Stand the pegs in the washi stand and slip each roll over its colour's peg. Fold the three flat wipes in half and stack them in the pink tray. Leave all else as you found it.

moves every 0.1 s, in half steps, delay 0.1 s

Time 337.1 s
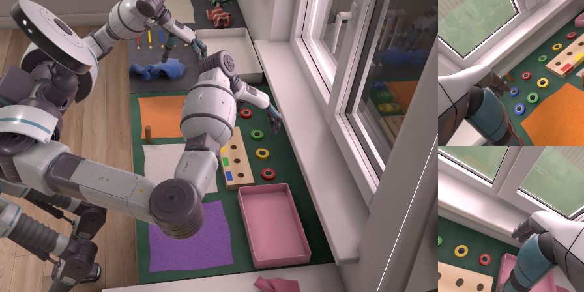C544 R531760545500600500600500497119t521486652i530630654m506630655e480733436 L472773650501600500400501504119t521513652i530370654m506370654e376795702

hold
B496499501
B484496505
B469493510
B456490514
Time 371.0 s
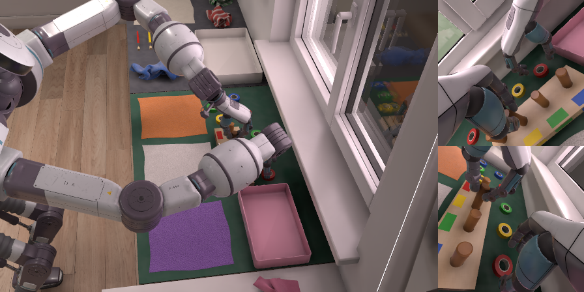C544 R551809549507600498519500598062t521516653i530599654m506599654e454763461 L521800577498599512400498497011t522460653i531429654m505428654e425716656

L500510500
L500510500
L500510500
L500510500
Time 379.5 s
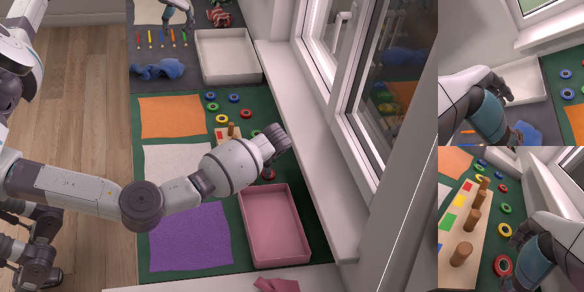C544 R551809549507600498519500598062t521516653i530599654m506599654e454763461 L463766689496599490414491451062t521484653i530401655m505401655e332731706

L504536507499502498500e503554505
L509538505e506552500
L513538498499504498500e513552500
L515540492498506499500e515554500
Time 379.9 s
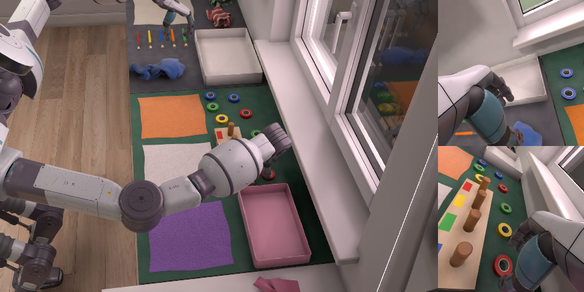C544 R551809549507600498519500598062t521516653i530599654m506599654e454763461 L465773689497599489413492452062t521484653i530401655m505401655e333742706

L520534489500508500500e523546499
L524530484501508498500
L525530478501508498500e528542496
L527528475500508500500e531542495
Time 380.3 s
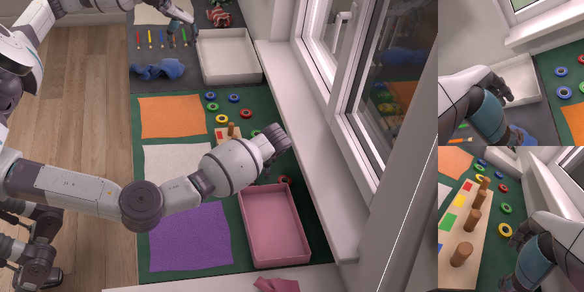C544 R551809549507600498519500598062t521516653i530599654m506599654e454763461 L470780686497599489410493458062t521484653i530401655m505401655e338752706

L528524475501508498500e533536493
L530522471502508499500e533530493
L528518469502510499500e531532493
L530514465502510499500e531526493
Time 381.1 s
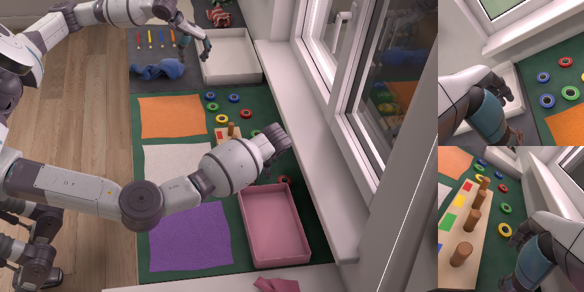C544 R551809549507600498519500598062t521516653i530599654m506599654e454763461 L483787673497600493405495470062t521484653i530401655m505401655e353764703

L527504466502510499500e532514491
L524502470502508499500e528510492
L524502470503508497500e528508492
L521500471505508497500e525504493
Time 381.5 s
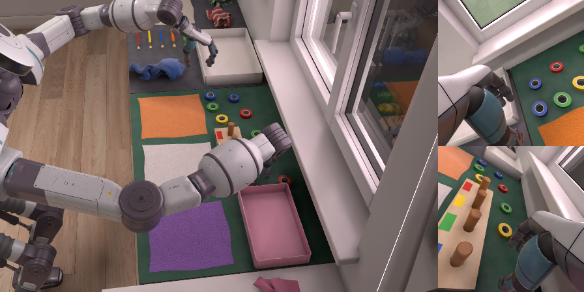C544 R551809549507600498519500598062t521516653i530599654m506599654e454763461 L488787666498600495403497476062t521484653i530401655m505401655e360766701

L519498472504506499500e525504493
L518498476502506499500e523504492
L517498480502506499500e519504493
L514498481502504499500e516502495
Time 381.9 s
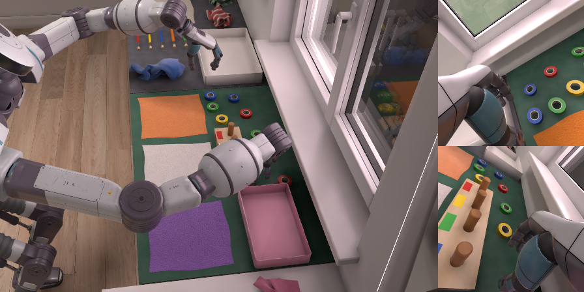C544 R551809549507600498519500598062t521516653i530599654m506599654e454763461 L492787661499600498402499480062t521484653i530401655m505401655e365767699

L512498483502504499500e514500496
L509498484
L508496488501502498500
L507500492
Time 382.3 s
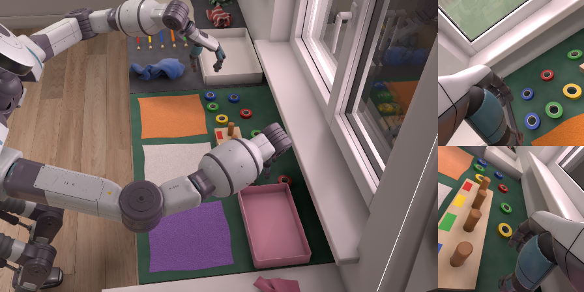C544 R551809549507600498519500598062t521516653i530599654m506599654e454763461 L495786658500600500402500483062t521484653i530401655m505401655e368767698

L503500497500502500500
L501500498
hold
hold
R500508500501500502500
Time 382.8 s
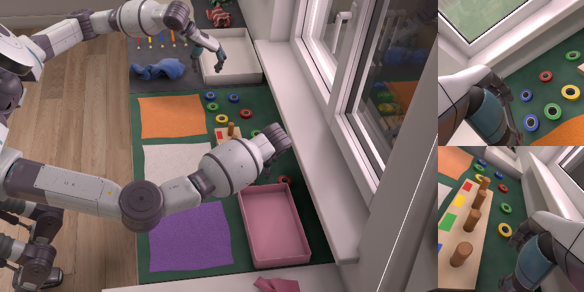C544 R551809549507600498519500598062t521516653i530599654m506599654e454763461 L495786657500600500401500483062t521484653i530401655m505401655e369768698

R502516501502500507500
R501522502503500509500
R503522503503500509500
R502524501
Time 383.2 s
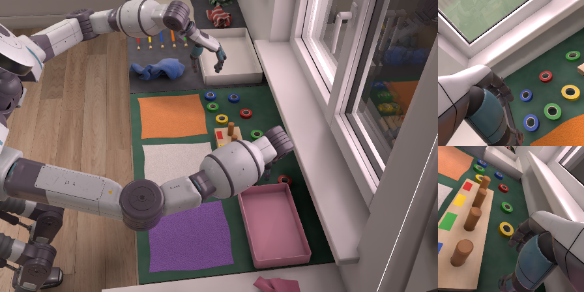C544 R551813549502600500518499598062t521516653i530599654m506599654e455765465 L495786657500600500401500483062t521484653i530401655m505401655e369768698

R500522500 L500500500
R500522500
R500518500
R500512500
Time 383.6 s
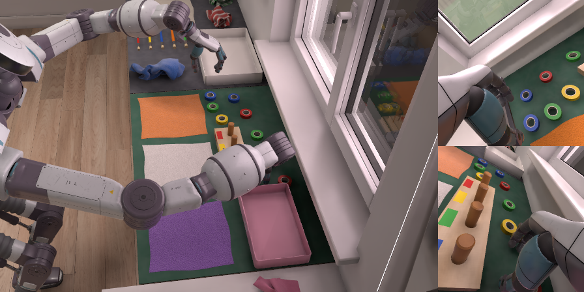C544 R551817549500600501519499598062t521516653i530599654m506599654e454767466 L495786657500600500401500483062t521484653i530401655m505401655e369768698

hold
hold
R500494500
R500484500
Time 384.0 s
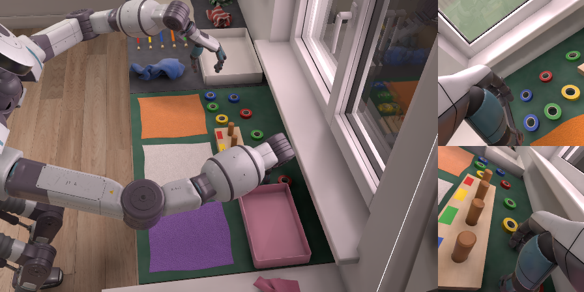C544 R551818549500600500519500598062t521516653i530599654m506599654e454767466 L495786657500600500401500483062t521484653i530401655m505401655e368768698

R500472500500502500500e502480492
R501468498500506500500
R501474496502514499500
R501486496504522499500
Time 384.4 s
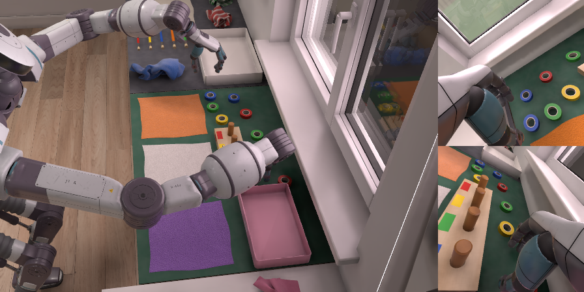C544 R551812549501600501524499597062t521516653i530599654m506599654e454764463 L495786657500600500401500483062t521484653i530401655m505401655e368768698

R504490495505528497500
R504490495505530497500
R502490494505530497500
R501492496505528497500
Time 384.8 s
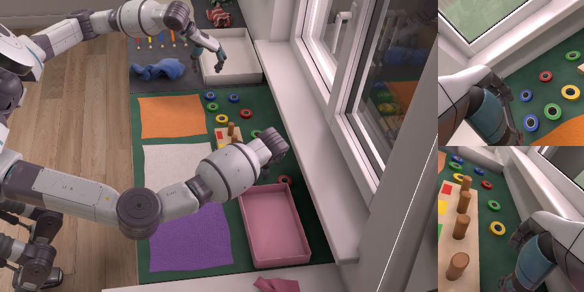C544 R552810548502600504544496590062t521516653i530599654m506599654e453764455 L495786657500600499401500483062t521484653i530401655m505401655e368768698

R501492496504522499500e494492471
R501494496504518499500
R501496498502512499500
R501498498501508498500
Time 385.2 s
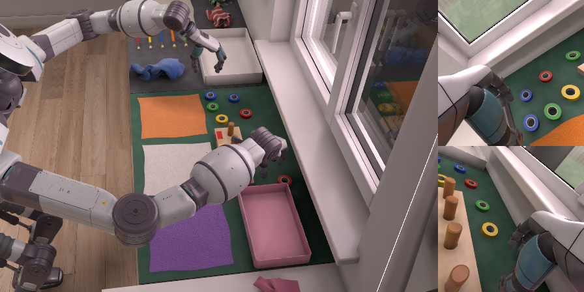C544 R552809548504600506556493583062t521516653i530599654m506599654e452763450 L495786657500600500401500483062t521484653i530401655m505401655e369768698

hold
hold
hold
Rt501500500i500501500
Rt520507501i501513500m500506501
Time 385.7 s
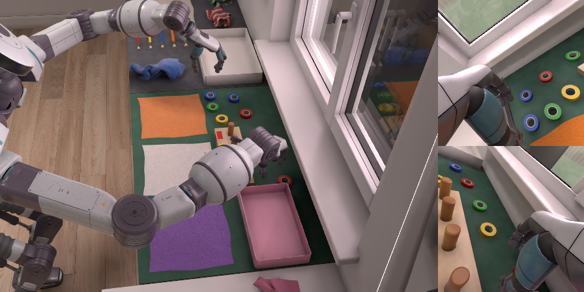C544 R552808547504600506557493582062t521516653i530599654m506599654e452763449 L495786657500600500401500483062t521484653i530401655m505401655e369768698

Rt552535492i503539493m500525503
Rt564563473i505556482m500553496
Rt543581452i506558468m501572478
Rt495580445m501553476
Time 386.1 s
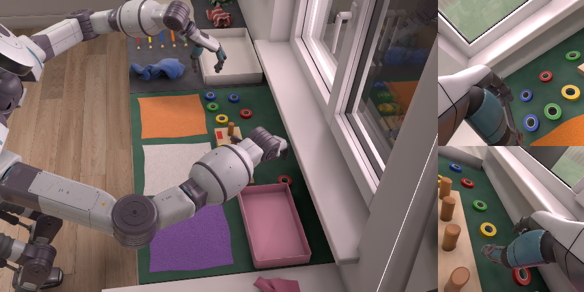C544 R552808547504600506557493582060t593577628i535659636m506656650e452763449 L495786657500600500401500483062t521484653i530401655m505401655e369768698

Rt481550464i502517485
Rt488519485m499509492
Rt497499502i496488512m498501499
Rt498483512i489452532m497459518
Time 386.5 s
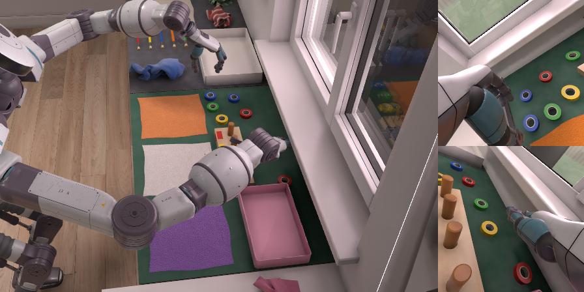C544 R552810547504600505557493582031t577625593i536673625m507678637e452763449 L495786657500600500401500483062t521484653i530401655m505401655e369768698

Rt487466516i488414534m499399503
Rt473453509i494410517m501390460
Rt460447494i500434500m503430442
Rt470463492i502467495m502478461
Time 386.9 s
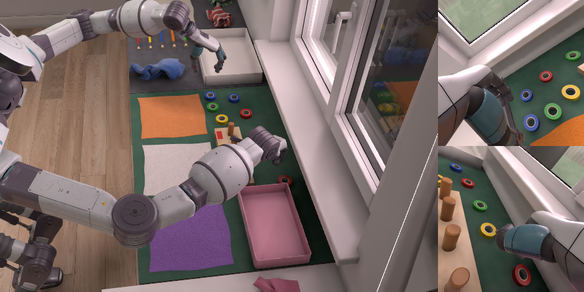C544 R552808548505600505557493582000t548576607i525572657m507558610e452763449 L495786657500600500401500483062t521484653i530401655m505401655e368768698

Ri501489497
Rm500499493
Rt497499498i500496499m500500495
R501500498501502498500i500499500
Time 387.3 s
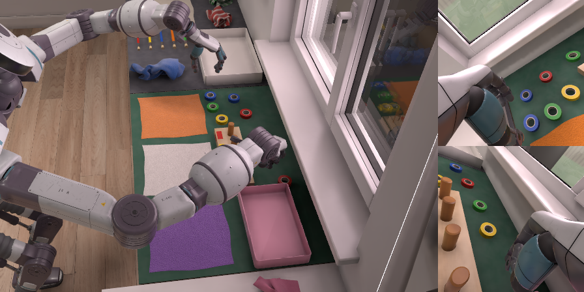C544 R552808547505600506557493582000t531554601i526561654m508554594e452763449 L495786657500600500401500483062t521484653i530401655m505401655e369768698

R501502496501506496500i500499500
R504502495502510492500
R504502493503512490500
R505504489504516487500
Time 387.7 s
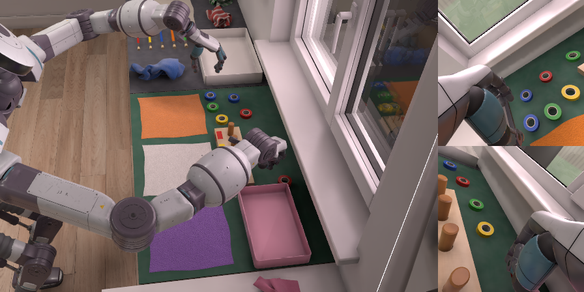C544 R553809546510599507562489578000t530554600i526560654m508554593e451764445 L495786657500600500401500483062t521484653i530401655m505401655e369768698

R507504485503518482500
R509506486505520478500
R509506484505524478500
R508508488506524479500e485516473
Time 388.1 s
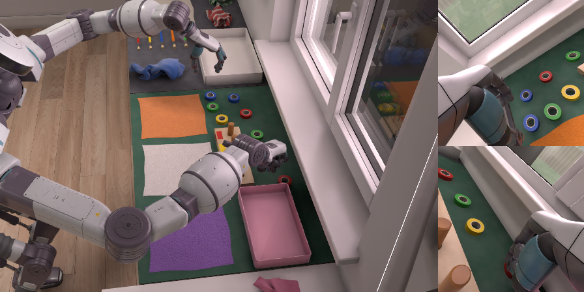C544 R556810543525597507571477567000t530554600i526560654m508554593e448766438 L495786657500600499401500483062t521484653i530401655m505401655e368768698

R510506488506522479500
R512508489506518481500
R516510490505516485500
R522512490506514487500
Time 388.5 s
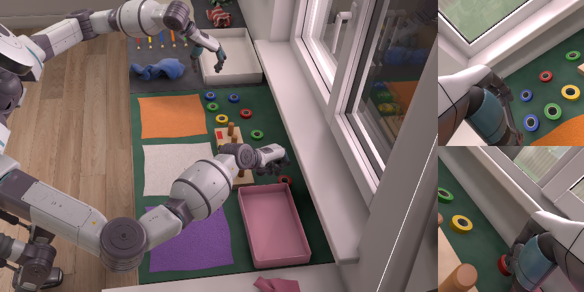C544 R559811541538592507576465555000t530554600i526560654m508554593e445771435 L495786657500600500401500483062t521484653i530401655m505401655e368768698

R525514493505512489500
R521514494505510491500
R513510498504506493500
R506504500
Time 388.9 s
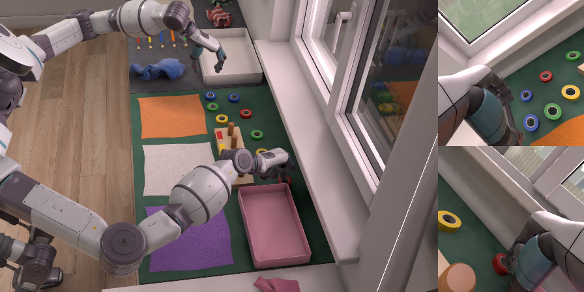C544 R564813540544589508577458548000t530554600i526560654m508554593e444777437 L495786657500600500401500483062t521484653i530401655m505401655e368768698

R502500501
R500500500
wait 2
R504504501
R506508502
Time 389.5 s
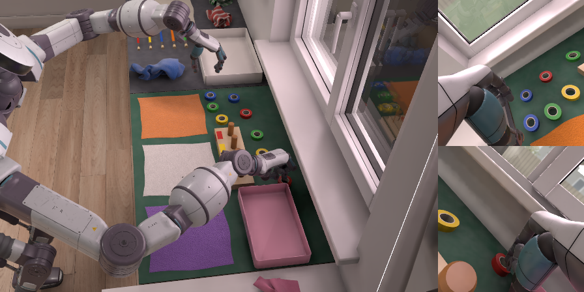C544 R564813540545589508577457547000t530554600i526560654m508554593e444778437 L495786657500600500401500483062t521484653i530401655m505401655e368768698

R505512504498502499500
R506512502
R504512501500500500500
R502512499
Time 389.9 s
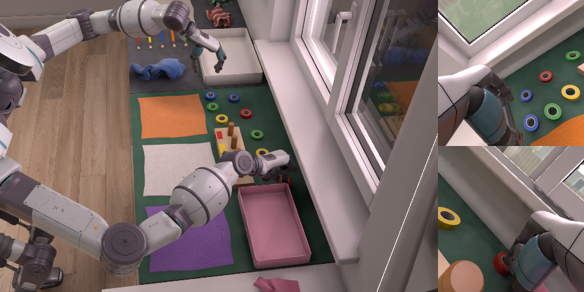C544 R565816540545589507577458547000t530554600i526560654m508554593e444779439 L495786657500600500401500483062t521484653i530401655m505401655e368768698

R500512500
R500510500e500500500
R500506500e501496498
hold
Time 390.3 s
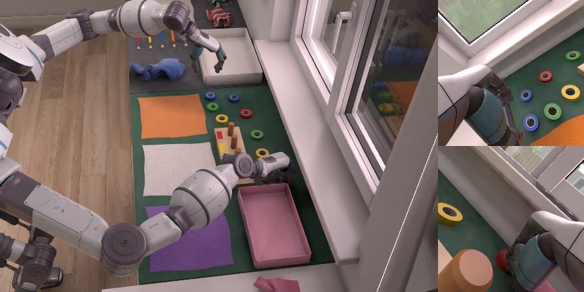C544 R565818540545589507577458547000t530554600i526560654m508554593e444779439 L495786657500600500401500483062t521484653i530401655m505401655e368768698

hold
R498500501499498502500
R494500505498496506500
R489498507496494507500
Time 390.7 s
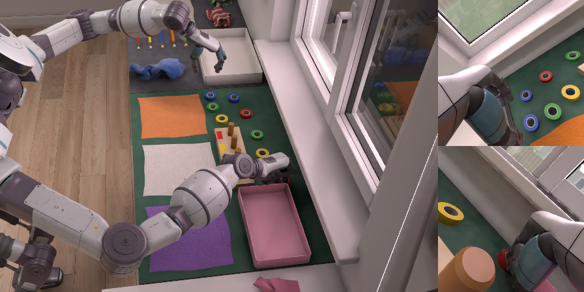C544 R565818540543590507577459549000t530554600i526560654m508554593e444778439 L495786657500600500401500483062t521484653i530401655m505401655e368768698

R487498509495494509500i500499500
R484498510495494511500
R484498510496492513500
R486500510496492513500t500501500
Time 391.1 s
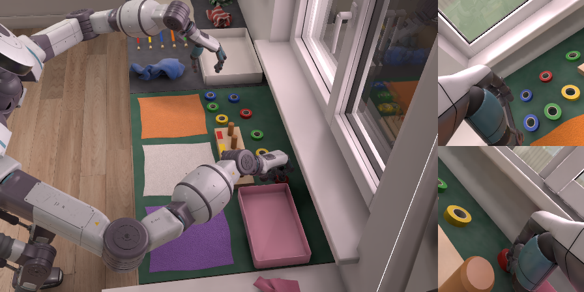C544 R561818543536593506577467554000t530554600i526559654m508554593e446774439 L495786657500600500401500483062t521484653i530401655m505401655e368768698

R487498509495492511500
R486498510495492511500
R486500510496492511500
R486498510496492513500i500501500
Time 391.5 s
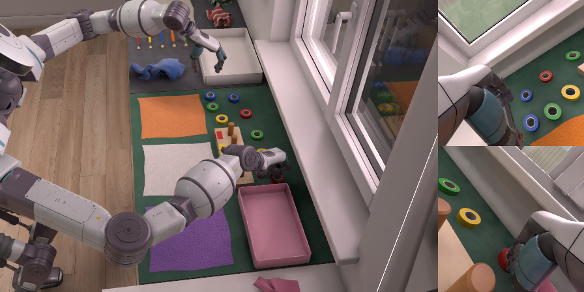C544 R558818545528596504576475559000t530554600i526559654m508554593e448770441 L495786657500600500401500483062t521484653i530401655m505401655e368768698

R486498510496490513500e509476511
R486498512496490511500
R486500510496490511500
R484500510496492511500
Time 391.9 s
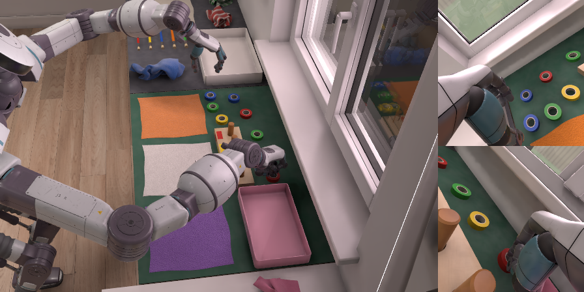C544 R554818547520598503574483566000t530554600i526560654m508554593e449766443 L495786657500600500401500483062t521484653i530401655m505401655e368768698

R487500509496492511500
R489500507497492510500
R492500506498494508500
hold
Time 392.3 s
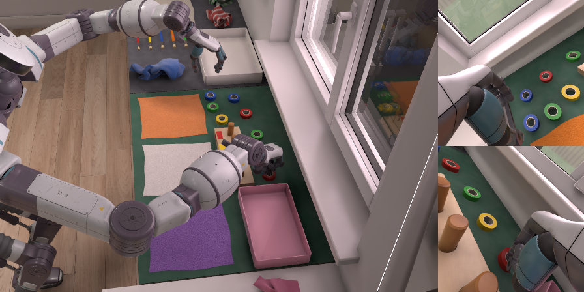C544 R552818548513599502571490570000t530554600i526560654m508554593e450765445 L495786657500600500401500483062t521484653i530401655m505401655e368768698

hold
R500500500
hold
R500498500
R500492500
R500484500
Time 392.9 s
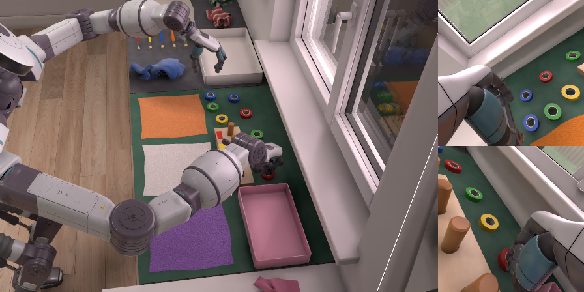C544 R552818549512599502571490570000t530554600i526560654m508554593e450765446 L495786657500600500401500483062t521484653i530401655m505401655e368768698

R500478500
R500476500
R500478500500498500500
R500484500499494502500
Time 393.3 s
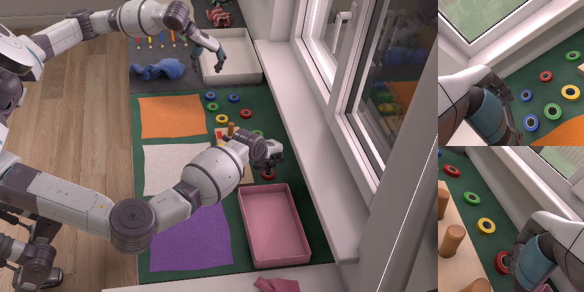C544 R552813549512599502570490570000t530554600i526560654m508554593e450763445 L495786657500600500401500483062t521484653i530401655m505401655e368768698

R500488500499488504500
R502490501499482504500e505490510
R502490501499476504500
R500488500498472506500
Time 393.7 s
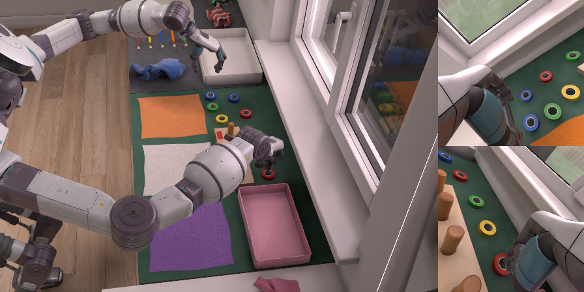C544 R552811549510599502561492579000t530554600i526560654m508554593e451761447 L495786657500600500401500483062t521484653i530401655m505401655e368768698

R500488500498472506500
R499486502498470506500
R500486500496470507500
R502486501496470507500
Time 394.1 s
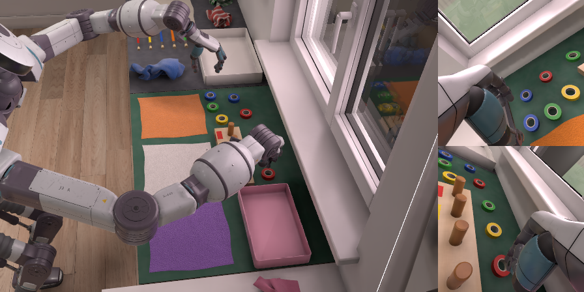C544 R551808549505600502542496590000t530554600i526560654m508554593e453761453 L495786657500600500401500483062t521484653i530401655m505401655e369768698

R501488502496472505500
R499488502498474506500
R500490500498478506500
R500492500497484503500
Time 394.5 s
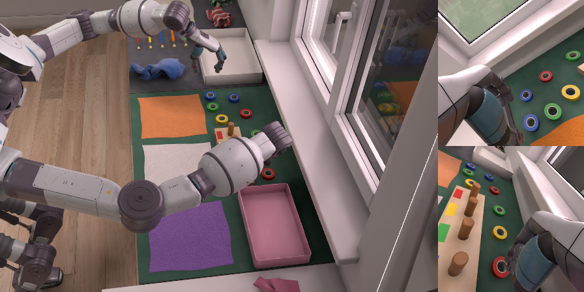C544 R551805549501600501524499597000t530554600i526560654m508554593e455760462 L495786657500600500401500483062t521484653i530401655m505401655e369768698

R500496500498490501500
R499496502499492502500
hold
hold
